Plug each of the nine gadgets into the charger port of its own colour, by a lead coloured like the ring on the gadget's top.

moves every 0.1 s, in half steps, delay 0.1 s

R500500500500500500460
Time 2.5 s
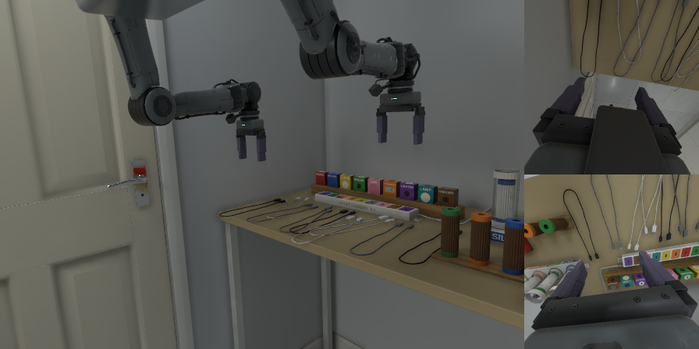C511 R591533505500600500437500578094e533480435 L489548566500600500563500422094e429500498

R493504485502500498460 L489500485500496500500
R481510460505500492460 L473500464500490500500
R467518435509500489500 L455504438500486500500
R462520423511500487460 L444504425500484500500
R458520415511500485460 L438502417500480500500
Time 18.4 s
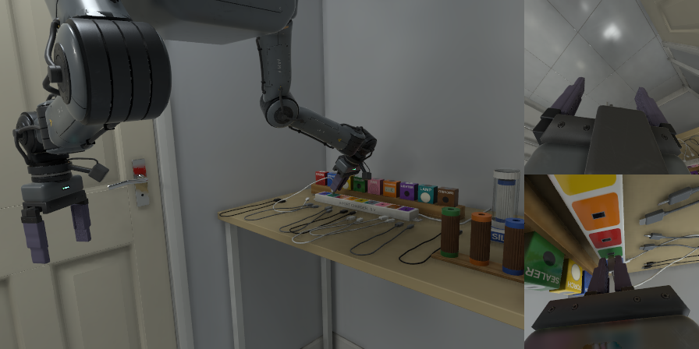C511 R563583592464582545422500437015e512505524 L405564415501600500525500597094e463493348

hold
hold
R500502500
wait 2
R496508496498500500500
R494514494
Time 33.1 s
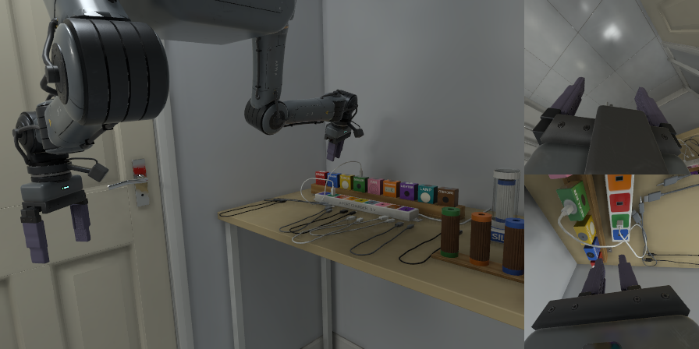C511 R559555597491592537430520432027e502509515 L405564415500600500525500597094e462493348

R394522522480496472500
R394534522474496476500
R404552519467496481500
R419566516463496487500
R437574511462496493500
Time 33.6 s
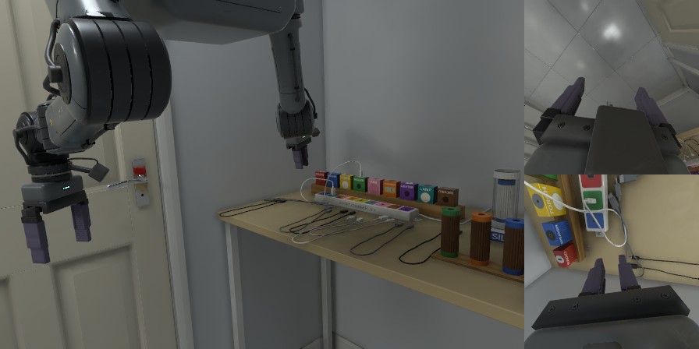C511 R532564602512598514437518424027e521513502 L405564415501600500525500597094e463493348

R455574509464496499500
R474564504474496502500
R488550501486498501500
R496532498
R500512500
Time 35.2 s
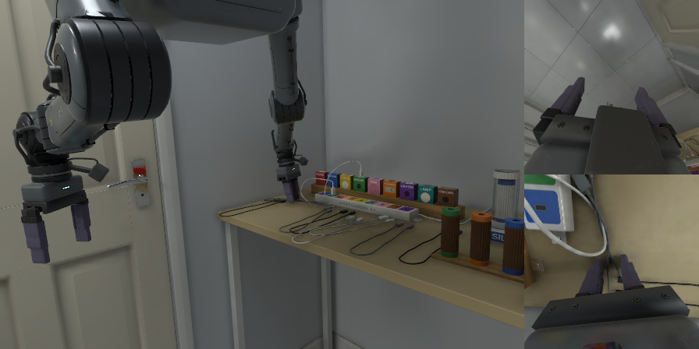C511 R525595602514598489440500420033e517504525 L405564415501600500525500597094e463493348

hold
hold
R498500498500498500467
hold
R500502500
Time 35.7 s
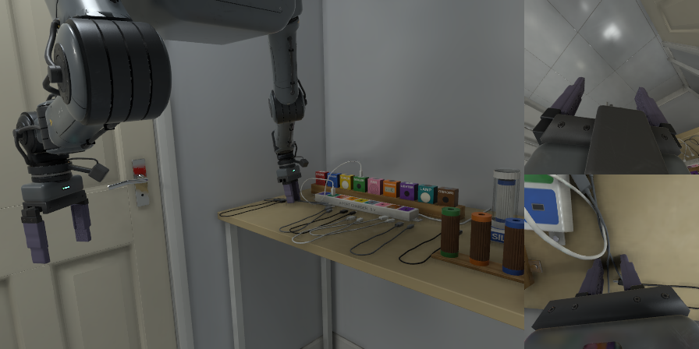C511 R525596602514598489440500420033e517504525 L405564415501600500525500597094e463493348

hold
hold
hold
hold
hold
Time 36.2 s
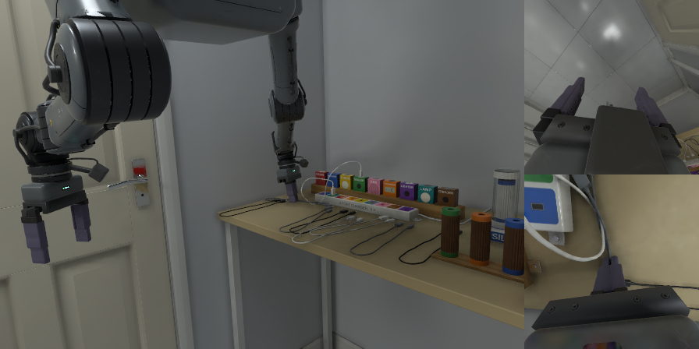C511 R525596602514598489440500420003e517504526 L405564415501600500525500597094e463493348

R500498500
R494492500500496500500
R488484499500492500500
R484476501500490500500
R482468501500488500500
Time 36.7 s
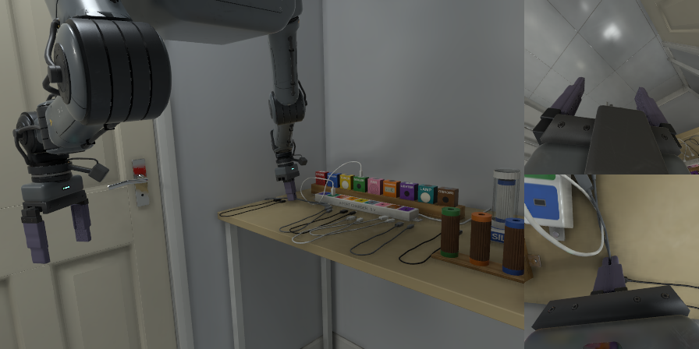C511 R523593602514599490443500417003e517505524 L405564415501600500525500597094e463493348

R480464496500484500500
R479464492500480500500
R475466486500476500500
R473466482500474500500
R470470476500470500500
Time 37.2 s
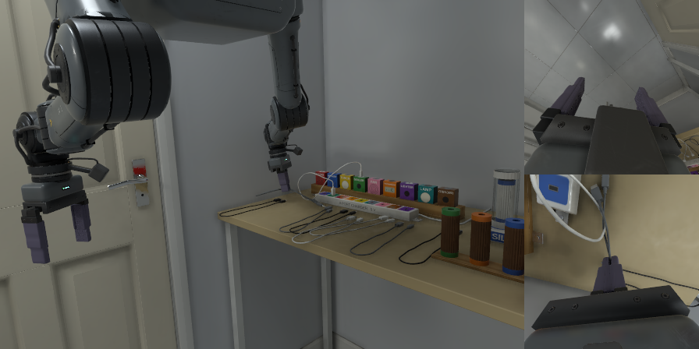C511 R517583600516599493460500408003e518508517 L405564415501600500525500597094e463493348

R468474471498466500500
R464478467498464500500
R465480463500462500500
R465484459500462502500
R465486457500464502500
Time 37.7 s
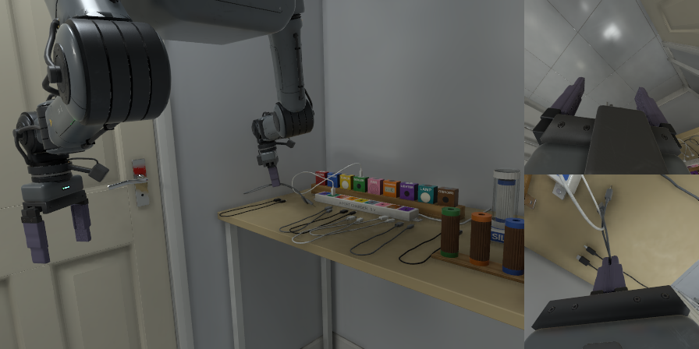C511 R508577591517598499492500400003e520512506 L405564415501600500525500597094e463493348

R465486457500466500500
R467486457500468500500
R469488458498470500500
R471492460498472500500
R473492460500474500500
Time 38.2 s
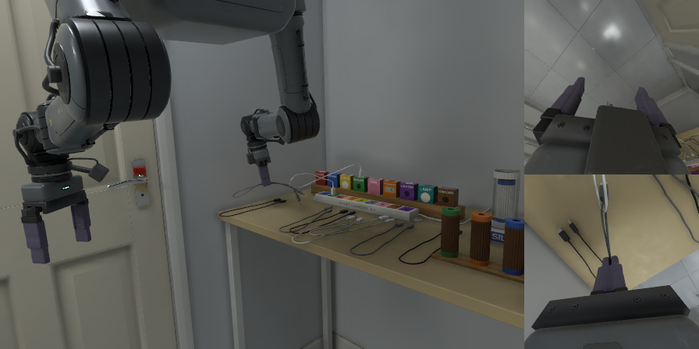C511 R499573579517599504523500403003e521515494 L405564415501600500525500597094e463493348

R475492462500474500500
R475494464500476500500
R477494466500480500500
R480494468500482502500
R484496473500486502500
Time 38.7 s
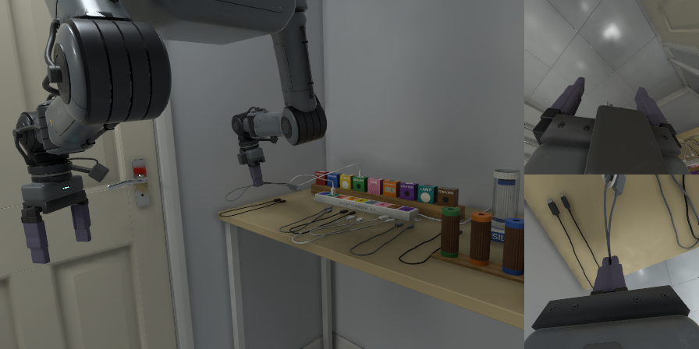C511 R492571569516598508544500410003e524515485 L405564415501600500525500597094e463493348

R489498485500492500500
hold
hold
hold
hold
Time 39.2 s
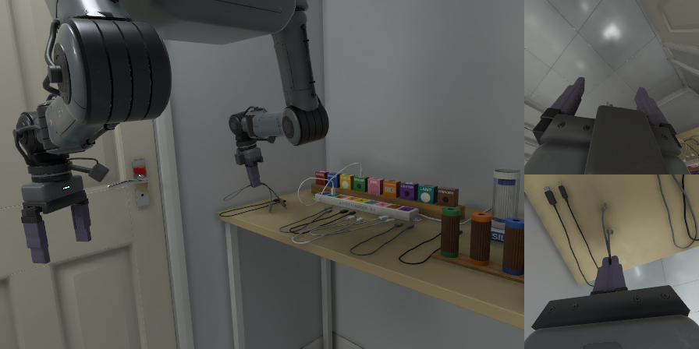C511 R491571566515599508548500412003e525515483 L405564415501600500525500597094e463493348

hold
R500500500500498500500
hold
hold
hold
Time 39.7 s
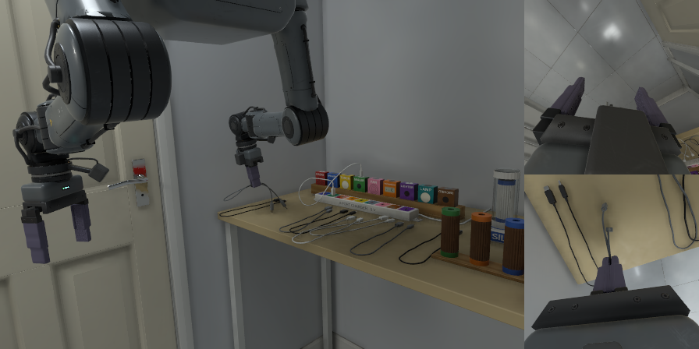C511 R491571566515599508549500413003e525515483 L405564415501600500525500597094e463493348

hold
hold
hold
hold
hold
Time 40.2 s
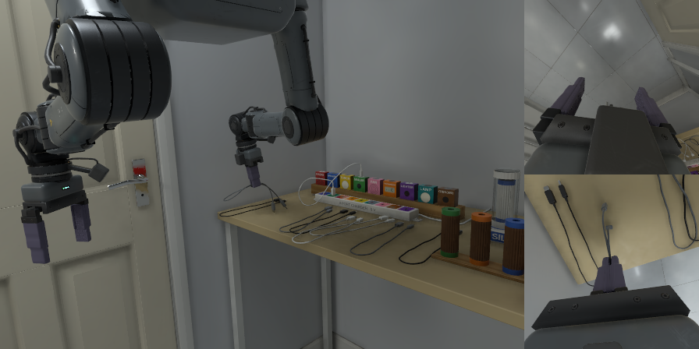C511 R491571566515599508549500413003e525515483 L405564415501600500525500597094e463493348

hold
hold
hold
hold
hold
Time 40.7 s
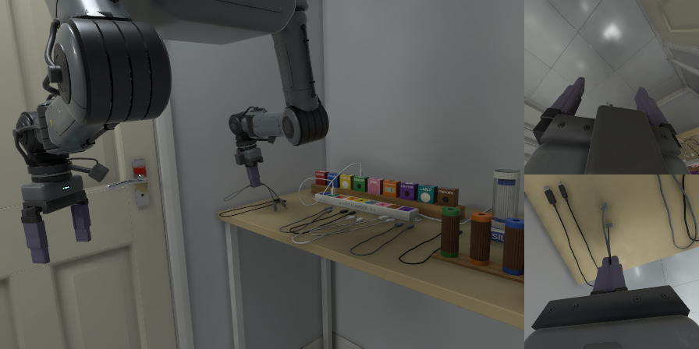C511 R491571566515599508549500413003e525515483 L405564415501600500525500597094e463493348

hold
hold
hold
R505496508500508500500
R511494517500516500500
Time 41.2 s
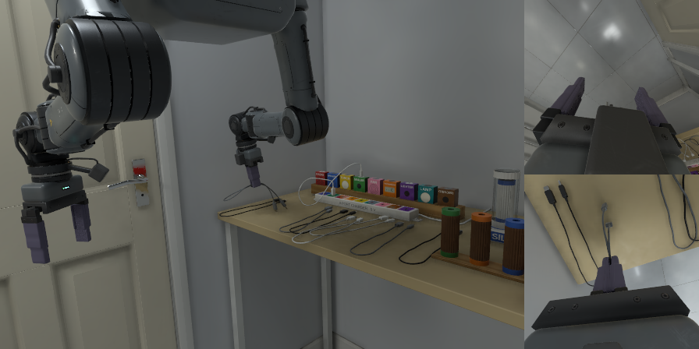C511 R491571566515599508548500412003e525515483 L405564415501600500525500597094e463493348

R514494523500520500500
R516494525500524500500
R518492527500526500500
R520490530500526500500
R521490534500528500500
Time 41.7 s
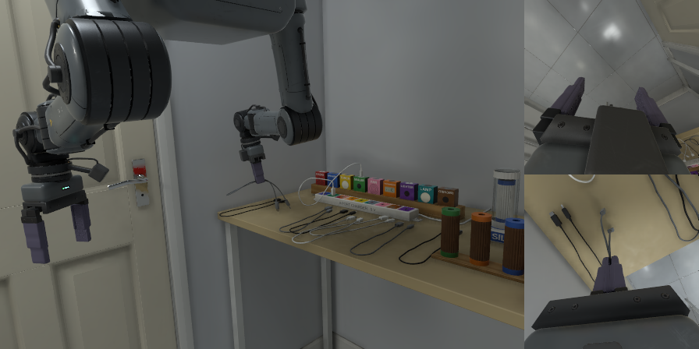C511 R495569573516599505528500404003e522515487 L405564415501600500525500597094e463493348

R523488536500532500500
R525486540500534498500
R527486542500536498500
R527492540500538500500
R525498534500538500500
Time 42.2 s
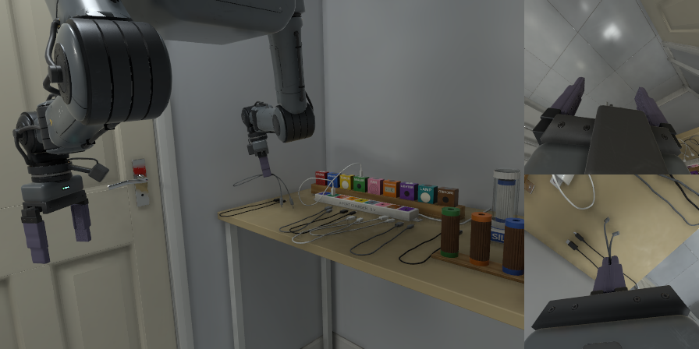C511 R502566584517599499496500400003e519514497 L405564415501600500525500597094e463493348

R522510522502534500500
R519524510502528500500
R511538491500518500500
R502542476500504500500
R493532463500484500500
